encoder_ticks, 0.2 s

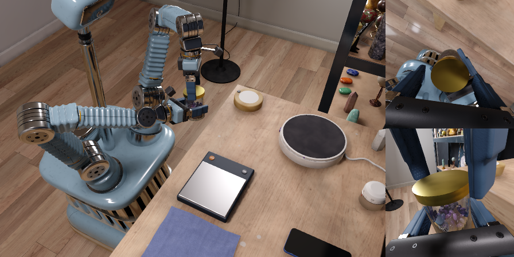R joints -59 -10 -18 137 113 14 34, 363 73 861, 47 86 -21, 88 -44 17, 70. L joints -30 3 16 82 -16 99 -117, 349 71 929, 13 -11 -99, 32 -94 15, 94. Torso joints 242. Camera 804 -837 1743, -32 63 -70, 89 46 1
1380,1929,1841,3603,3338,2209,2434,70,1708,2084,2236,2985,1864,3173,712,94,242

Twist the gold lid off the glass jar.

1380,1928,1841,3603,3338,2208,2434,61,1711,2079,2234,3004,1868,3156,711,94,242
